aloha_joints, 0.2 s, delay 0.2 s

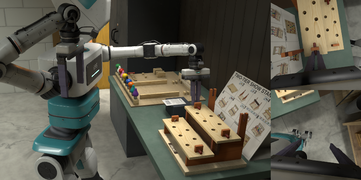R joints 28 121 28 121 150 -115 46, 180 -320 371, 0 0 -100, 0 -100 0, 128. L joints 92 24 -77 61 90 -92 -25, 609 138 160, 9 -18 -98, -89 -45 0, 11. Torso joints 386. Base. Camera 626 -1301 786, -20 91 -37, 97 22 2
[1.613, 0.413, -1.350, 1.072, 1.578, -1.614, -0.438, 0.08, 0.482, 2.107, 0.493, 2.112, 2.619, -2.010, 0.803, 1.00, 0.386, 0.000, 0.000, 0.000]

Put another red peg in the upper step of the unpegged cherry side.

[1.611, 0.411, -1.347, 1.072, 1.575, -1.610, -0.436, 0.00, 0.482, 2.108, 0.494, 2.112, 2.619, -2.010, 0.803, 1.00, 0.386, 0.000, 0.000, 0.000]
